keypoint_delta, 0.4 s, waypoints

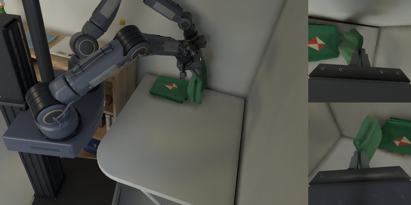R 265 695 1065, 54 76 36, -84 46 29, 7. L 293 680 1176, 48 88 0, 84 -46 -29, 6. Base. Camera 1684, 5 65 76, 100 -8 0

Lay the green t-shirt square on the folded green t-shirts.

R382566544499502501491504504 L383567543499502499490505502 B500500500
